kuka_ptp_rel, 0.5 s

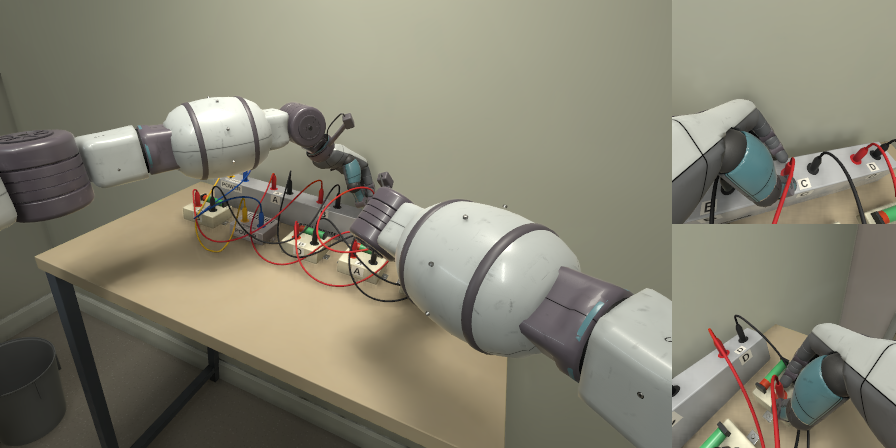R joints 139 47 -108 101 49 -76 144, 915 -260 57, 53 26 -81, 37 -93 -6, 9, tips 21 38 153, 23 78 154, 8 55 97. L joints 126 11 -81 46 89 -53 48, 1048 -103 101, -10 -58 -81, -99 0 13, 10, tips 21 -36 153, 23 -80 155, 9 -54 90. Torso joints 286. Base. Camera 260 -315 483, 83 30 -48, 40 -91 11

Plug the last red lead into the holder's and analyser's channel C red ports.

R: PTP_REL {A1 3.68, A2 4.18, A3 1.53, A4 5.20, A5 2.50, A6 -3.47, A7 -2.27}
R: GRIP(12.4)
R: SET_index({index_x -0.5, index_y 1.0, index_z 1.0})
R: SET_middle({middle_x 0.2, middle_y -1.7, middle_z -2.5})
L: PTP_REL {A1 1.85, A2 1.48, A3 1.84, A4 -0.89, A5 1.43, A6 -3.01, A7 -2.46}
L: GRIP(9.8)
L: SET_middle({middle_x 0.0, middle_y 0.2, middle_z 1.1})
SET_torso({t1 2.6})
SET_base({forward 0.2, left -0.2, turn_left -0.06})
